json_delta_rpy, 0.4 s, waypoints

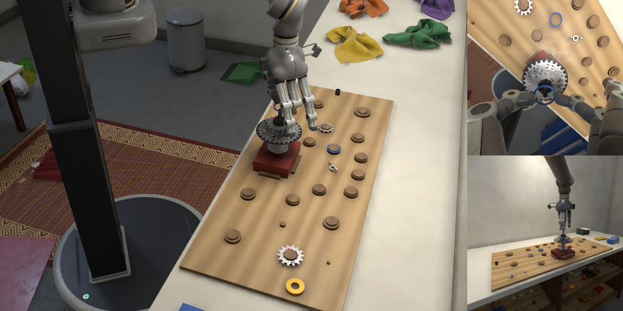R 439 -261 196, 0 0 -100, 12 -99 0, 32, tips 0 -29 158, 30 109 169, 0 26 161, -30 109 169. Base. Camera 22 -1267 924, 21 74 -64, 96 -28 -1

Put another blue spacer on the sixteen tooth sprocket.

{"arm": {"position": {"x": -2.5, "y": -1.4, "z": -30.0}, "rotation": {"roll": 0.0, "pitch": 0.2, "yaw": 0.5}, "grip": 0.12, "thumb": {"thumb_x": 0.0, "thumb_y": 2.6, "thumb_z": -1.1}, "index": {"index_x": 0.0, "index_y": -0.4, "index_z": 0.3}, "middle": {"middle_x": 0.0, "middle_y": -4.5, "middle_z": -2.6}, "ring": {"ring_x": 0.0, "ring_y": 0.4, "ring_z": -0.3}}}
